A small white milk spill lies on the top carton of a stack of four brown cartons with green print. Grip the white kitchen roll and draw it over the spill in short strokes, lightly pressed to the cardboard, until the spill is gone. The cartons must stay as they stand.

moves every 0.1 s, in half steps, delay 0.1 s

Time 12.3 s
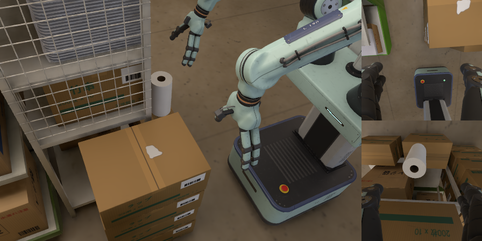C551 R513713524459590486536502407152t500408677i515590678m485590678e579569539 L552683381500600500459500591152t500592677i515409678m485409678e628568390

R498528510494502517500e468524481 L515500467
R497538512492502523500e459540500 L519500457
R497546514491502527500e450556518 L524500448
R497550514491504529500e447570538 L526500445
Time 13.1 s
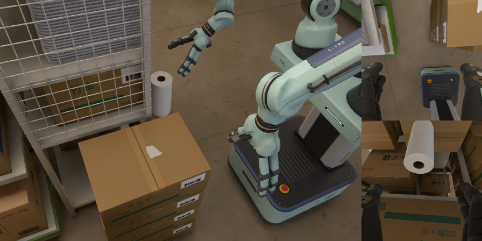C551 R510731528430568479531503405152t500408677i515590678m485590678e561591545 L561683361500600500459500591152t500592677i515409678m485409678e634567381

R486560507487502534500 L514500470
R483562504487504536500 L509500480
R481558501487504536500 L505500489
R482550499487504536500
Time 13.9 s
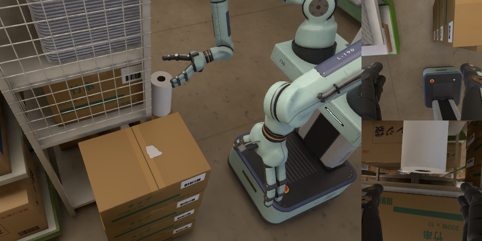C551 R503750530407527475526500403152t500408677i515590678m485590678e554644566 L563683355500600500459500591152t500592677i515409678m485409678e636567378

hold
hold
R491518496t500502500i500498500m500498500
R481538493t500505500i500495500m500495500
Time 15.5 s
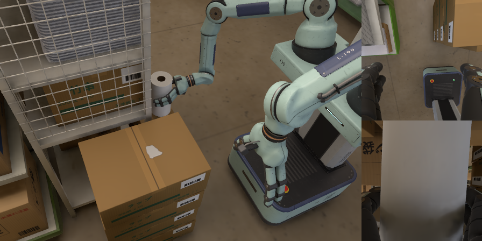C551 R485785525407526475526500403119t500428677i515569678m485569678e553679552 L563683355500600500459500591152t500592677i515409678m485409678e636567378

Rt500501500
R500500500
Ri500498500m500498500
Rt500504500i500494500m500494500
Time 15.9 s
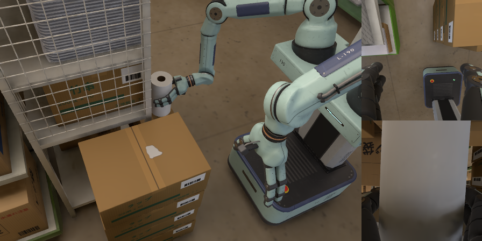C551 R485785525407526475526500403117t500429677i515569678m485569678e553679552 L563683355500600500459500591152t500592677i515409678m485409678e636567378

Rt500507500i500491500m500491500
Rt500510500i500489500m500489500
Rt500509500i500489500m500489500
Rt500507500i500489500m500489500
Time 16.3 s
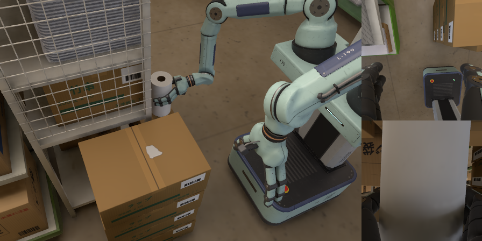C551 R485785525407526475526500403099t500437677i515559678m485559678e553679552 L563683355500600500459500591152t500592677i515409678m485409678e636567378

Rt500494500i500489500m500496500
Ri500488500m500503500
Rt500503500i500499500m500498500
Rt500514500i500499500m500492500
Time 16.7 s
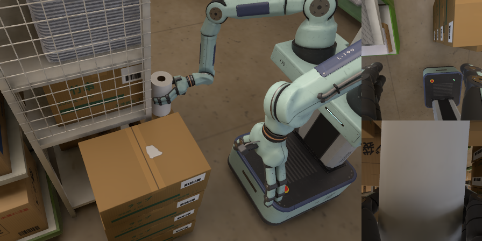C551 R485785525407526475526500403096t500434677i515549678m485555678e553679552 L563683355500600500459500591152t500592677i515409678m485409678e636567378

R500496500t500520500i500497500m500487500
R504484501t500514500i500493499m500491499
R508466500t500515499i500487498m500490499
R514442493
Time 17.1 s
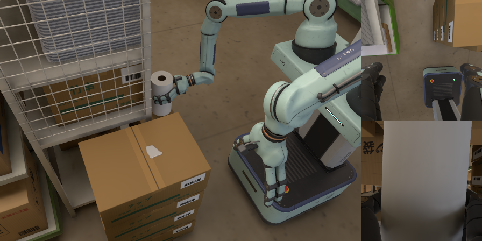C551 R485783525407526475526500403083t500443677i515550678m485547677e553678553 L563683355500600500459500591152t500592677i515409678m485409678e636567378

R518422486i500487499
R521408474
R522404464
R518404455
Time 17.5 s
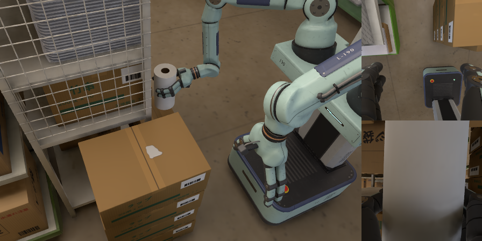C551 R490766521407526475526500403077t500447676i515548678m485545677e550663556 L563683355500600500459500591152t500592677i515409678m485409678e636567378

R517408451
R517408449t500514499i500484498m500489499
R517408449
R517410449
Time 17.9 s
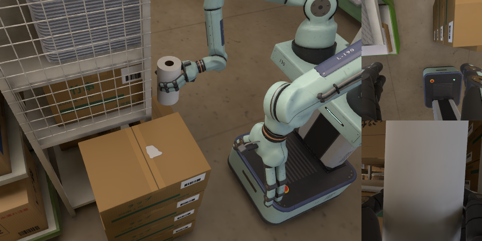C551 R494744509407526475526500403071t500450676i515545678m485542677e548642555 L563683355500600500459500591152t500592677i515409678m485409678e636567378

R517410449
R518410447
R516412444e506436485
R517412442e508436485
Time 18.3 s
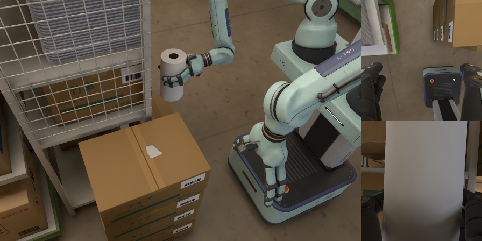C551 R498725497407526475526500403067t500452676i515544678m485540677e549627551 L563683355500600500459500591152t500592677i515409678m485409678e636567378

R519414443
R520416437
R519422435
R514434436t500508500m500495500
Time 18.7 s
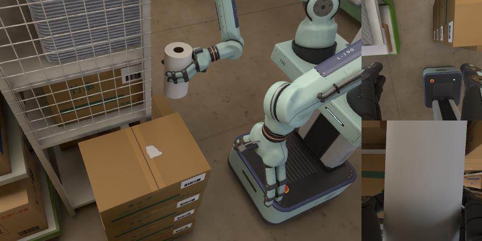C551 R502709486407526475526500403066t500452675i515543678m485539677e550616547 L563683355500600500459500591152t500592677i515409678m485409678e636567378

R512450445t500507500
R506474467
hold
Rt500507500i500489499m500496500
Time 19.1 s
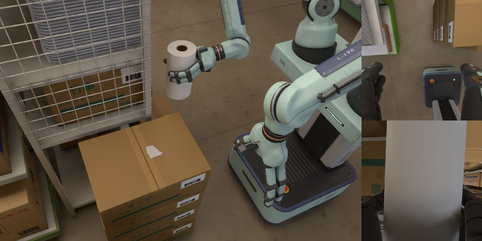C551 R504700477407526475526500403067t500452676i515543678m485539678e551608541 L563683355500600500459500591152t500592677i515409678m485409678e636567378

hold
R501496496t500506500
R504484478m500497499
R508472454i500490498e500490475
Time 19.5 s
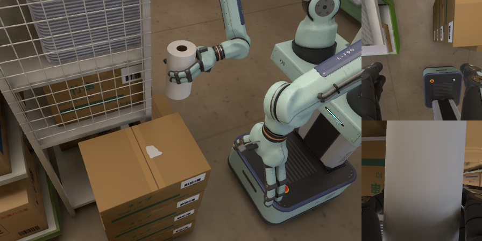C551 R504699475407526475526500403067t500451676i515543678m485539678e551608539 L563683356500600500459500591152t500592677i515409678m485409678e636567378

R511464426e496490458
R509462407e494490441
R504466396t500508500i500489499m500496500e492494426
R499472392e493498422
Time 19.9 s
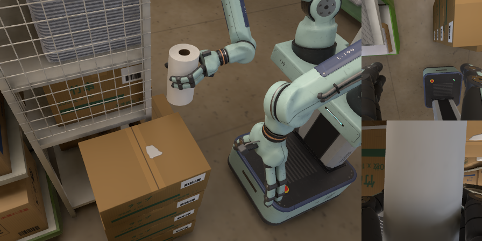C551 R505692459407526475526500403067t500451676i515543678m485539677e550606532 L563683355500600500459500591152t500592677i515409678m485409678e636567378

R492482393i500489498e493508422
R484490395e495514424
R473498396e496518427
R462506399e495528431
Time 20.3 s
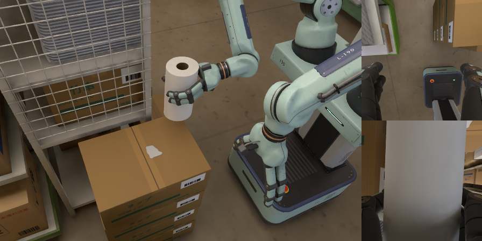C551 R501689434407526475525500403067t500452676i515543678m485539678e548609511 L563683355500600500459500591152t500592677i515409678m485409678e636567378

R452514405e494538436
R446522412
R444530422t500507499
R445534432i500490498m500497499e498546452
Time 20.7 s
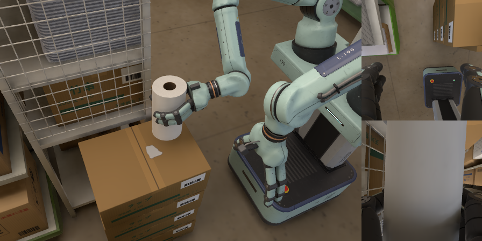C551 R492693416406526476525500403067t500452676i515543678m485539678e547615500 L563683355500600500459500591152t500592677i515409678m485409678e636567378

R456538447t500506500e497548462
R466542462e498546468
R479542478
R488538491
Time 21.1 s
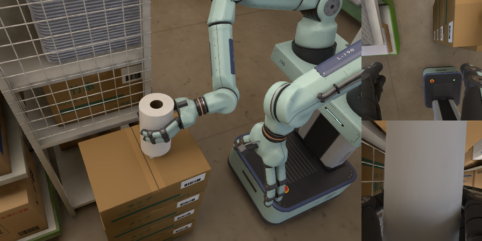C551 R483702405407526476525500403067t500451676i515543678m485539677e547625491 L563683355500600500459500591152t500592677i515409678m485409678e636567378

R496528499t500509500i500489499m500496500
R500518502i500489498
Rt500509499i500488498
R500502502t500508499i500488498
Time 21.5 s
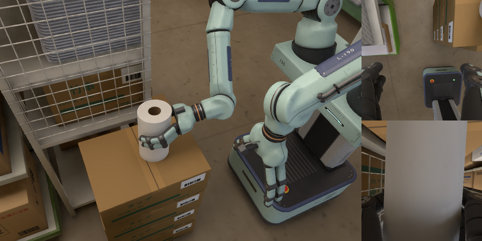C551 R482707404407526475526500403067t500452676i515543678m485539678e546630488 L563683355500600500459500591152t500592677i515409678m485409678e636567378

hold
R500500500500500500500t500506500i500489498
R500500498t500505500m500497499
R502500484i500490498
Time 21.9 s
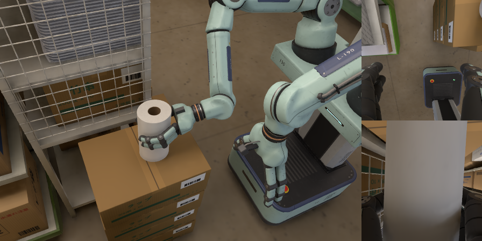C551 R482707404407526475526499403066t500452676i515543678m485539678e546630488 L563683355500600500459500591152t500592677i515409678m485409678e636567378

R504500468
R507500458e507516471
R506502462
R500502494t500508500i500490499m500497500
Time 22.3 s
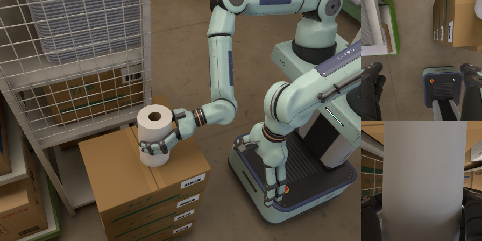C551 R483707397407526475526500403067t500451676i515542677m485539677e548632483 L563683355500600500459500591152t500592677i515409678m485409678e636567378

R494500525t500510500i500489499m500495500
R484500556t500510499i500488498
R480500571t500509499e484488554
R481500565t500507499i500489498m500496499
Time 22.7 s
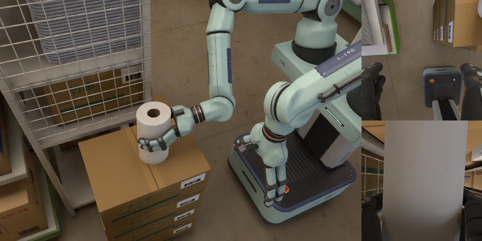C551 R481707404407526475526499403066t500452676i515543678m485539678e547631487 L563683355500600500459500591152t500592677i515409678m485409678e636567378

R489500545t500506500
R499500510t500505500i500490499m500497500
R511500474m500498500
R522500446i500491499e509516457
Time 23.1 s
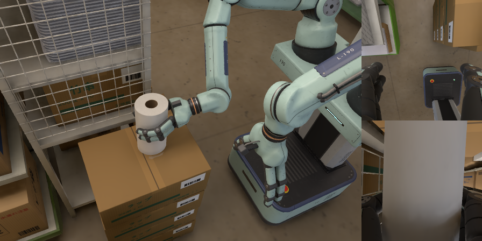C551 R479707411407526475526499403066t500452676i515542678m485539677e545629494 L563683356500600500459500591152t500592677i515409678m485409678e636567378

R530502431e511524447
R528502439
R521502458t500509500m500497500
R506502491t500510499i500490498m500496499
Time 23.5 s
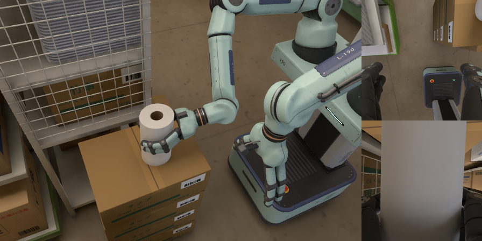C551 R485707399407526475526500403067t500450676i515542678m485539678e547632485 L563683355500600500459500591152t500592677i515409678m485409678e636567378

R494502525
R484500556e487492544
R480500571t500507500m500497500
R481500565t500505500i500491498
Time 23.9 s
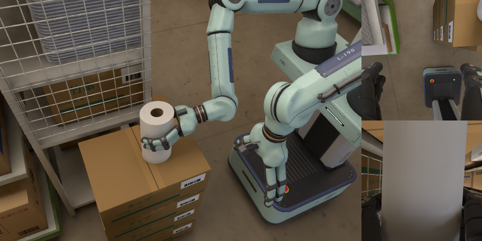C551 R483707407407526475526499403065t500453676i515542678m485539677e546630491 L563683355500600500459500591152t500592677i515409678m485409678e636567378

R486498548t500504500m500498500 L500498500
R493486527i500492499m500498500
R501470511
R515448506e504464516
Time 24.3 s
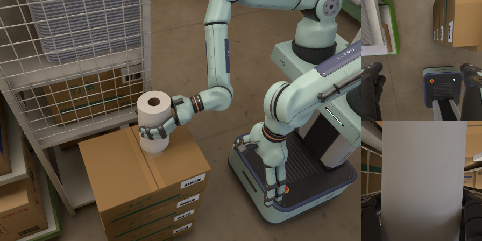C551 R481705414407526475526499403066t500452676i515542678m485539677e545625496 L563683355500600500459500591152t500592677i515409678m485409678e636567378

R532436512
R553436526
R569446538e509450529
R571460555e507460539 L500500500
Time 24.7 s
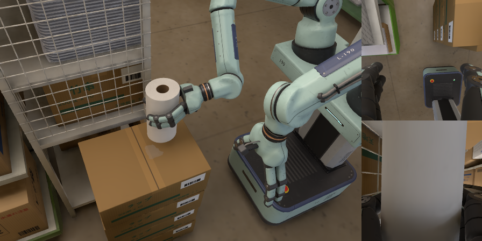C551 R490693418407526474526499404066t500452676i515542678m485539677e547617500 L563683355500600500459500591152t500592677i515409678m485409678e636567378

R562474574e507464547
R548488589e507470555
R533496597e505480563
R521506602
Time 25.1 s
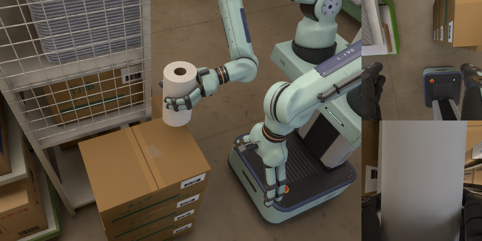C551 R502689434407526474526500404066t500452676i515542678m485539677e548609510 L563683355500600500459500591152t500592677i515409678m485409678e636567378

R514510600
R509514587
R505512569e504502550
R502508540e502506532
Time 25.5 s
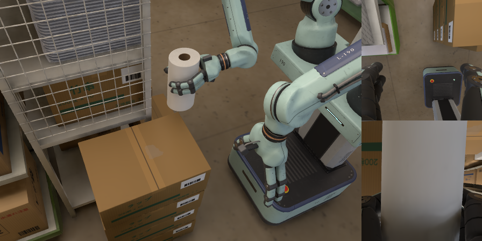C551 R505691455407526474526499404066t500452676i515542678m485539677e549606527 L563683355500600500459500591152t500592677i515409678m485409678e636567378

hold
R500500500
hold
R501500504
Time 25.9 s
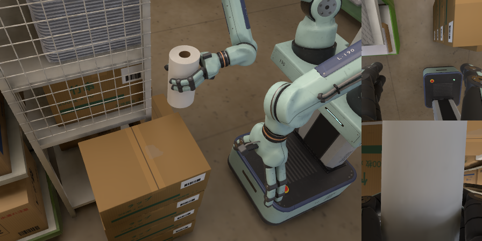C551 R505692457407525475526500403066t500452676i515542678m485539677e550606528 L563683355500600500459500591152t500592677i515409678m485409678e636567378

R500506525
R500514549
R498528574
R492538589e505520561
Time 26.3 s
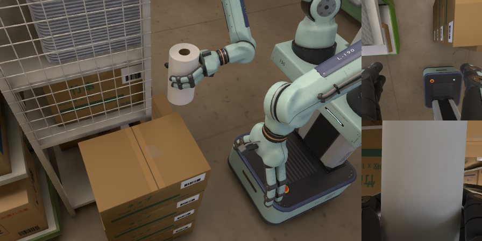C551 R505694464407526475526499403066t500452676i515542678m485539677e550606532 L563683355500600500459500591152t500592677i515409678m485409678e636567378

R487550590
R485560585498500500500
R483570576
R480578569
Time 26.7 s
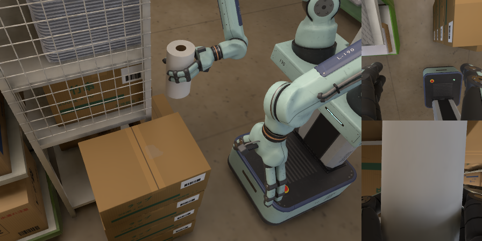C551 R502706483407525475526499403066t500452676i515542678m485539677e550612544 L563683355500600500459500591152t500592677i515409678m485409678e636567378

R478582562
R477584558
R480586555e496570526
R482588555
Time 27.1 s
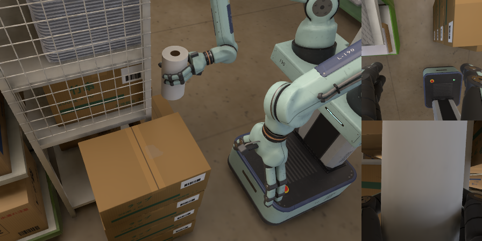C551 R497726498407525474526499403066t500452676i515542678m485539677e548629552 L563683355500600500459500591152t500592677i515409678m485409678e636567378

R482590555
R481588551
R483588551
R483588551
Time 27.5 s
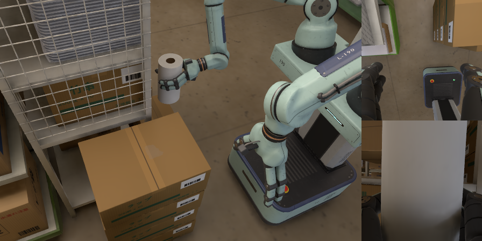C551 R493743508407525474526499403066t500452676i515542678m485539677e548641555 L563683355500600500459500591152t500592677i515409678m485409678e636567378

R483590551
R481590549
R480592545
R479592540
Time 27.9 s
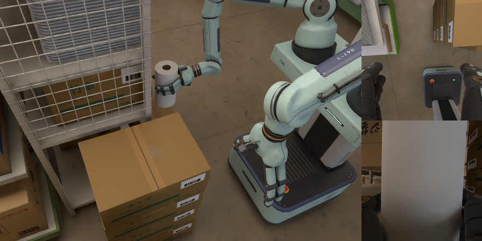C551 R488766520407525474526499403066t500452676i515542678m485539677e550662556 L563683355500600500459500591152t500592677i515409678m485409678e636567378

R480584528
R483574518
R488556507499502498500
R491538502
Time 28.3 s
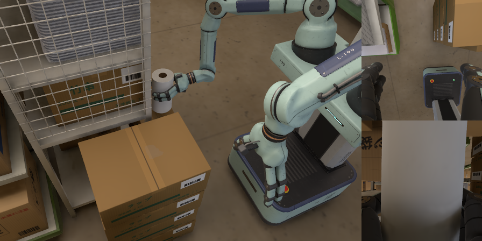C551 R484782524407525474526498403066t500452676i515542678m485539677e553677553 L563683355500600500459500591152t500592677i515409678m485409678e636567378

R494522500
R496510499
R498504500
hold
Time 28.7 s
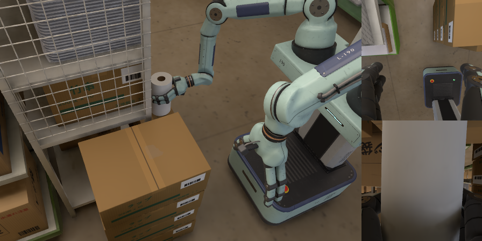C551 R484785524407525475526498403066t500452676i515542678m485539677e553680552 L563683355500600500459500591152t500592677i515409678m485409678e636567378

hold
hold
Rt500503500i500495499m500499500
Rt500500501i500499500m500499500
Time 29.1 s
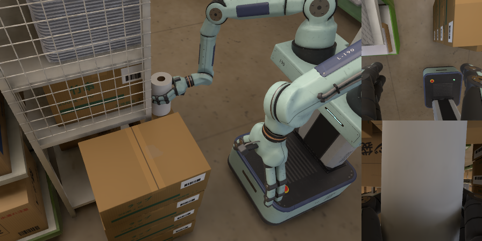C551 R483785524407525475526498403067t500451676i515542678m485539677e553680552 L563683355500600500459500591152t500592677i515409678m485409678e636567378

Rt500499500i500501500m500501500
Ri500501500
Rt500500499i500501500m500502500
Ri500501500
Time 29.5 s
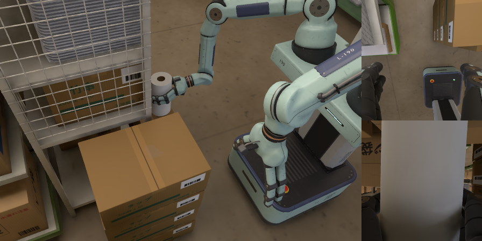C551 R483785524407525475526498403071t500449676i515544678m485540678e553679552 L563683355500600500459500591152t500592677i515409678m485409678e636567378

Rt500496500i500505500m500506500
Rt500492500i500512499m500514500
Rt500488501i500514500m500520500
Rt500486500i500513500m500522499
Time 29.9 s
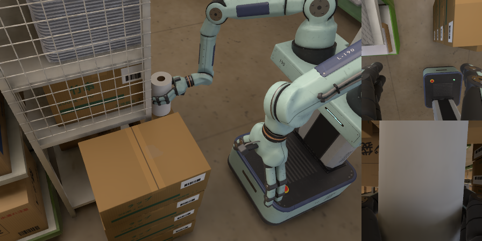C551 R483785524407525475526498403085t500443676i515551678m485550678e553679552 L563683355500600500459500591152t500592677i515409678m485409678e636567378

Rt500489500i500511500m500522498
Rt500491500i500510500m500520498
Rt500490500i500511500m500511500
Rt500491500i500511500m500503501
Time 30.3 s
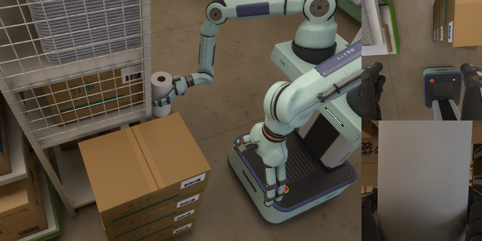C551 R483785524407525475525498403119t500429677i515565678m485576676e553679552 L563683355500600500459500591152t500592677i515409678m485409678e636567378

Rt500490500i500512500m500501502
Rt500490500i500511500m500504501
Rt500493501i500509500m500507501
Rt500495500m500506501
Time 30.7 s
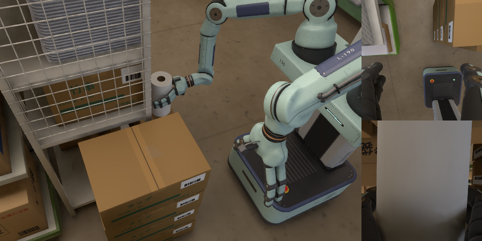C551 R483785524407525475525498403142t500416677i515580678m485581678e553679552 L563683355500600500459500591152t500592677i515409678m485409678e636567378

Rt500499500
hold
R508498502m500499500
R521492505t500502500m500501500
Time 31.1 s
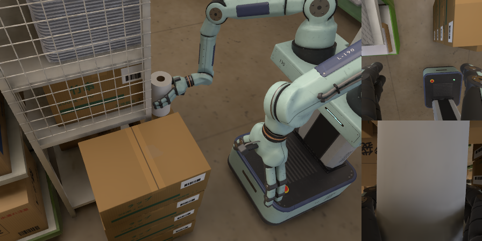C551 R484785524407525475525498403148t500414677i515583678m485586678e553679552 L563683355500600500459500591152t500592677i515409678m485409678e636567378

R541486510t500506501i500497501m500498501
R560478515t500508502i500495502m500496502
R573474521t500499500i500501500m500497500
R581472523500498502500t500499500i500499500m500500499
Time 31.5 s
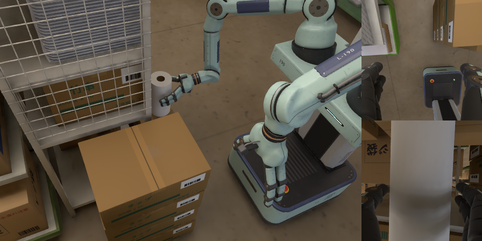C551 R494781527407526475525498403139t500420678i515580679m485584680e554677557 L563683355500600500459500591152t500592677i515409678m485409678e636568378

R583470523t500502500i500497500m500499500
R585470522t500508501i500493501m500496501
R583470521500500502500t500497499i500503499m500500499
R579472520
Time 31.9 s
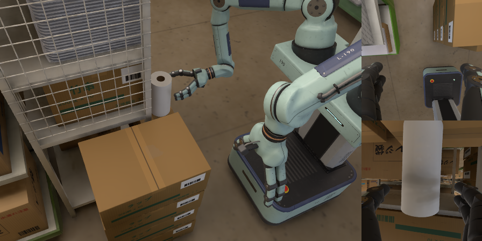C551 R512775532407526475526498403134t500423678i515577679m485581680e559673568 L563683355500600500459500591152t500592677i515409678m485409678e636568378

R565476519
R550482515
R533488508
hold
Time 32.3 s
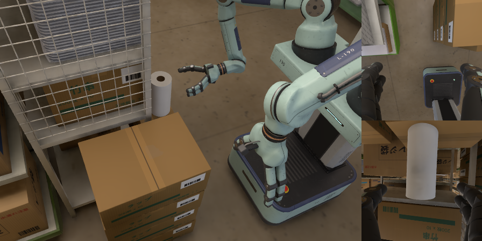C551 R525770535407525475525498403144t500416677i515582678m485583678e564671576 L563683355500600500459500591152t500592677i515409678m485409678e636567378

hold
hold
hold
hold
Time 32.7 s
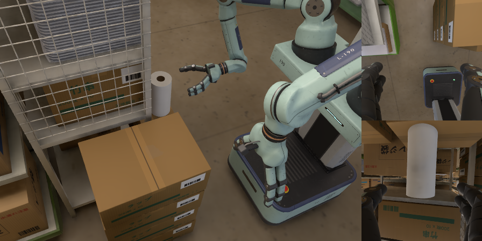C551 R526770535407525475526498403145t500416677i515583678m485583678e565671577 L563683355500600500459500591152t500592677i515409678m485409678e636567378

hold
hold
hold
hold
